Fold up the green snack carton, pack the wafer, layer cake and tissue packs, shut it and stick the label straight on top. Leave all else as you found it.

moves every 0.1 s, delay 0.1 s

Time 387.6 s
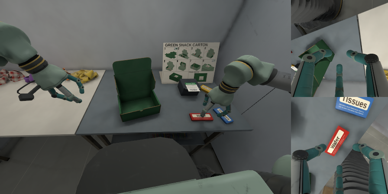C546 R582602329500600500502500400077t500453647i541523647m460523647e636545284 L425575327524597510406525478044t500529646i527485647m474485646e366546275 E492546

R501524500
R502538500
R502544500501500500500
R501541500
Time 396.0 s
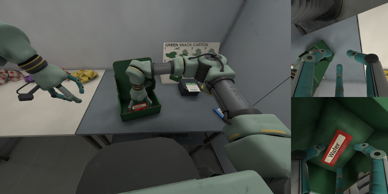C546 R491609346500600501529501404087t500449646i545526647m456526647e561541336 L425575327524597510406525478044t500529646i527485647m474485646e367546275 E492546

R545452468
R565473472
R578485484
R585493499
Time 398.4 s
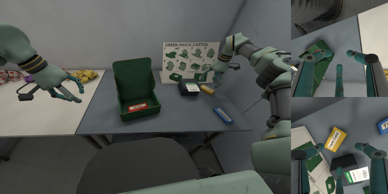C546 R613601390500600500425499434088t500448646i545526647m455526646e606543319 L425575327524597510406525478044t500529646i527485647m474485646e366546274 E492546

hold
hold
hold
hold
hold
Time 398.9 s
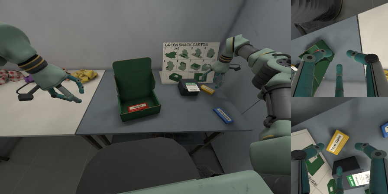C546 R614602390500600500425500434088t500448646i545526647m455526646e606543320 L425575327524597510406525478044t500529646i527485647m474485646e366546275 E492546

R498498498
R497498498
hold
hold
hold
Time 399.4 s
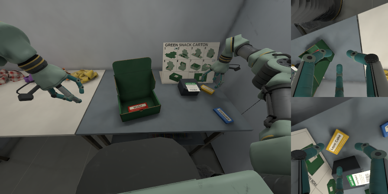C546 R614602390500600500425500434088t500448646i545526647m455526646e606543319 L425575327524597510406525478044t500529646i527485647m474485646e366546275 E492546

R499511497
R499523497
R499538496
R499543497
R499542497
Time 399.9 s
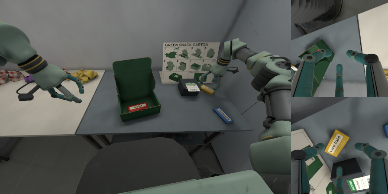C546 R613609390500600500425500434088t500448646i545526647m455526646e607548319 L425575327524597510406525478044t500529646i527485647m474485646e366546275 E492546

R499535497
R499522498
hold
hold
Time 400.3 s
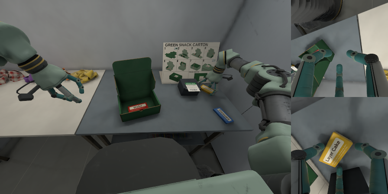C546 R613620390500600500425500434088t500448646i545526647m455526646e607553319 L425575327524597510406525478044t500529646i527485647m474485646e366546274 E492546

Rt500505500i496498500m504498500
Rt500512500i490494500m511494500
Rt500512500i490494500
Rt500512500i490494500m510494500
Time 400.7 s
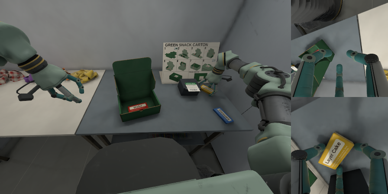C546 R613621390500600500425500434075t500455646i540523647m461523647e607553319 L425575327524597510406525478044t500529646i527485647m474485646e366546275 E492546

Rt500501500i499499500m500498500
Rt500504499i496496499m503496499
Rt500508498i492493498m508493498
Rt500511498i491492498m510492498
hold
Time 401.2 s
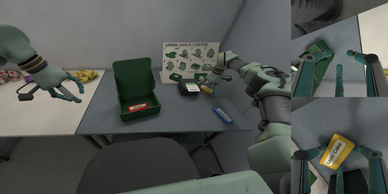C546 R613621390500600500425500434069t500455647i535522646m465522646e607553319 L425575327524597510406525478044t500529646i527485647m474485646e366546275 E492546

Ri495493498m506492498
Rt500510498m505492498
hold
Ri496492499m504492499
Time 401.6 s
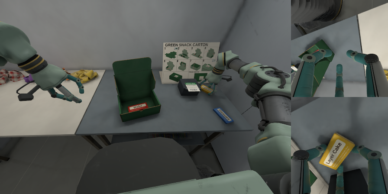C546 R613621390500600500425500434067t500455647i534521646m466521646e607553319 L425575327524597510406525478044t500529646i527485647m474485646e366546275 E492546

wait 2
R500484495i497492499m503492499
R500469490
R500454477
R500449462
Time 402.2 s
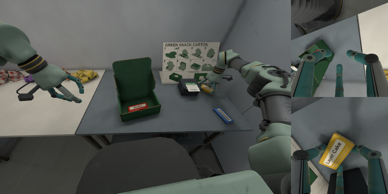C546 R614616388500600500425501434067t500454647i534521646m466521646e611549316 L425575327524597510406525478044t500529646i527485647m474485646e366546274 E492546

R494449447500499501500i498492499m502491499
R487452436499497501500
R470460434499490501500
R453470438499481500500
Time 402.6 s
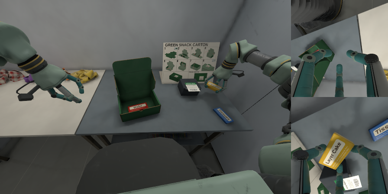C546 R612601374500600501426500433068t500454647i534520646m466520646e625542301 L425574327524597510406525478044t500529646i527485647m474485646e366546275 E492546

R437479445499474500500
R428485450499470500500
R422489457499469500500
R418492462499468500500e486491518
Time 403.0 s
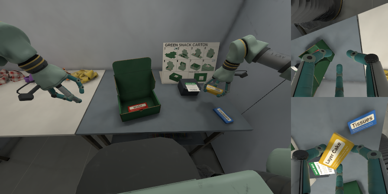C546 R594595357500600501445501416068t500454646i534520646m466520646e629540296 L425575327524597510406525478044t500529646i527485647m474485646e366546275 E492546

R415494470499468501500e477489529
R413496477499469501500e468488538
R411497482500469501500e460489544
R411498484500469501500e453490547
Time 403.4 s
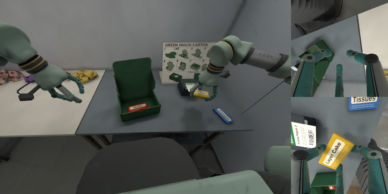C546 R568593348500600500476500403068t500454646i534520646m466520646e621537305 L425575327524597510406525478044t500529646i527485647m474485646e366546275 E492546

R411499483500469501500
R412498481500470501500
R413499480500471500500
R413499480500474500500
